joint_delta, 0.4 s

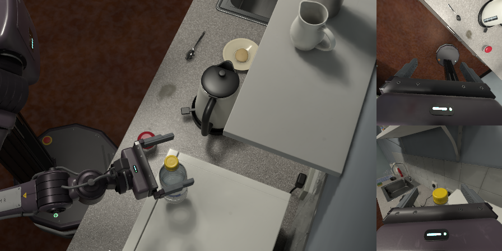R joints 126 129 -96 123 -42 11 -99, 452 -486 1397, 97 17 -19, 17 -98 0, 110. L joints -19 147 44 105 -82 53 141, 429 224 1393, 0 0 -100, 0 -100 0, 110. Torso joints 915. Camera 395 -911 2495, 8 42 -91, 98 -22 -1

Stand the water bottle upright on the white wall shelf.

R493513478503520500484500
